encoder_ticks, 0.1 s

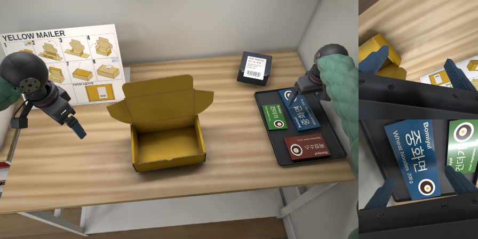R joints 35 54 -32 45 63 -75 -19, 731 -881 70, 0 0 -100, 5 100 0, 100. L joints 57 18 -72 96 59 -98 22, 724 -90 243, 0 0 -100, 75 66 0, 110. Torso joints 930. Base. Camera 297 -343 832, 52 -8 -85, -22 -97 -4
2448,2665,1682,2560,2770,1190,1835,100,2697,2251,1226,3135,2720,934,2293,110,930,0,0,2048

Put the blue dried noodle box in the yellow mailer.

2460,2635,1677,2504,2758,1217,1806,100,2696,2251,1226,3136,2720,934,2293,110,930,0,0,2048
